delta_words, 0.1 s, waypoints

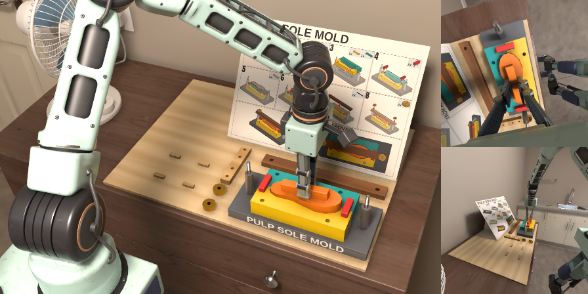R 113 787 749, 0 100 -1, -45 -1 -89, 17. Base. Camera 896, -5 67 74, 100 8 0

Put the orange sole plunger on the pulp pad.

R up 10 tipaway 2 tipleft 2 close 17 B501501500
